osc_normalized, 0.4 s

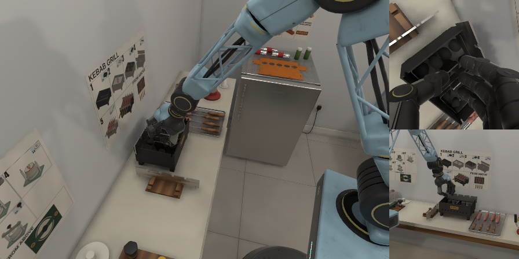R 752 -54 1020, 46 -10 -88, 82 -34 46, 14, tips 0 -20 176, 30 18 178, 0 18 179, -30 18 178. Base. Camera 350 505 1658, 31 -68 -66, -89 -45 4

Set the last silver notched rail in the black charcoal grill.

[-0.276, 0.125, -0.044, 0.128, -0.069, -0.390, 0.81, 0.000, 0.000, 0.000, 0.000, 0.000, 0.000, 0.000, 0.000, 0.000, 0.000, 0.000, 0.000, 0.000, 0.000, 0.000]
